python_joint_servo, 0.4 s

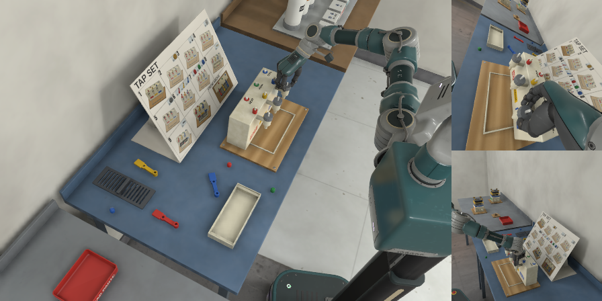R joints 76 103 -104 68 145 -62 -94, 287 -628 979, -2 1 -100, 80 60 -1, 25, tips 16 23 124, 23 62 125, 5 64 126, -10 40 63, -21 40 57. Torso joints 798. Base. Camera 469 510 2042, 1 -60 -80, -99 -11 7
arm.servo_j([1.319, 1.804, -1.824, 1.191, 2.535, -1.090, -1.641])
arm.gripper.move(0.025)
arm.move_thumb(0.016, 0.023, 0.124)
arm.move_index(0.023, 0.062, 0.125)
arm.move_middle(0.005, 0.064, 0.126)
arm.move_ring(-0.010, 0.040, 0.063)
arm.move_little(-0.021, 0.040, 0.057)
torso.move(0.798)
base.move(0.000, 0.000, 0.000)

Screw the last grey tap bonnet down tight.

arm.servo_j([1.188, 1.983, -1.770, 1.556, 2.290, -0.487, -0.808])
arm.gripper.move(0.010)
arm.move_thumb(0.017, 0.043, 0.119)
arm.move_index(0.022, 0.052, 0.122)
arm.move_middle(0.005, 0.050, 0.120)
arm.move_ring(-0.010, 0.040, 0.059)
arm.move_little(-0.021, 0.041, 0.054)
torso.move(0.799)
base.move(0.000, 0.000, 0.001)
